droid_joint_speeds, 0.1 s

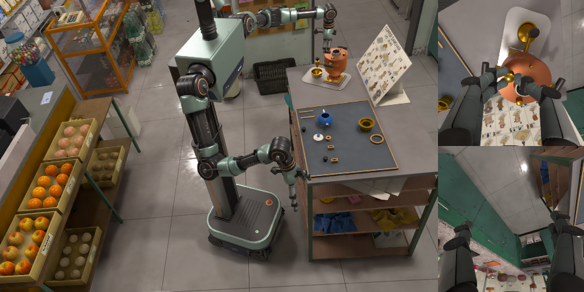R joints 14 28 110 29 -104 -81, 521 -349 1143, 29 0 -96, 0 100 0, 126, tips 0 -75 146, 12 74 147, -12 74 147. L joints 5 68 61 68 -84 -117, 381 703 1099, 0 1 -100, 1 100 1, 8, tips 0 13 145, 12 -13 146, -12 -12 146. Torso joints 945. Base. Camera 768 -1124 2268, -42 57 -70, 89 42 -19

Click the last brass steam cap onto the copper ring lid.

[0.01, 0.00, -0.02, 0.00, 0.01, -0.01, 0.00, 0.000, 0.000, 0.000, 0.000, 0.000, 0.000, 0.000, 0.000, 0.000, 0.87, -0.33, -0.99, -0.66, -0.10, -0.53, 1.00, 0.000, 0.000, 0.000, 0.000, 0.000, 0.000, 0.000, 0.000, 0.000, 0.000, 0.000, 0.000, 0.00]
